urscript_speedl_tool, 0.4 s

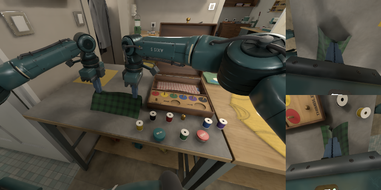R -34 298 385, -1 100 -1, -21 -1 -98, 2. L -212 299 427, -1 100 0, 22 0 98, 2. Base. Head 12 38. Camera 388, 0 61 79, 100 0 0

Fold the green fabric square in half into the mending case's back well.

speedl(in_tool([0.004, -0.004, -0.017, 0.01, 0.00, 0.00]), a=5) # right
rq_move(252) # right
speedl(in_tool([-0.002, 0.004, -0.017, -0.01, 0.00, 0.00]), a=5) # left
rq_move(254) # left
set_base([0.000, 0.000, 0.000])
set_head([0.00, 0.00])
